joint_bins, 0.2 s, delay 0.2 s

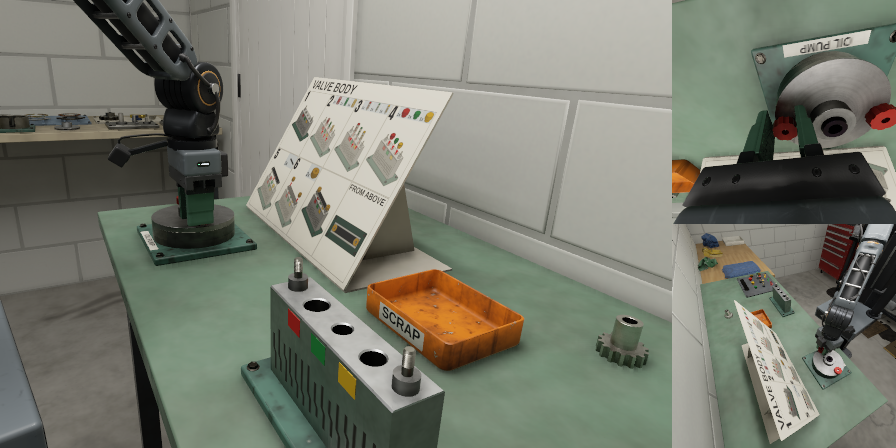R joints -24 21 111 0 48 32, 442 172 66, 0 0 -100, 13 99 0, 28. Torso joints 467. Camera 154 -492 297, 62 72 -33, 77 -64 4

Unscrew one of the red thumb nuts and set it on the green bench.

130 128 128 128 128 35 60 128
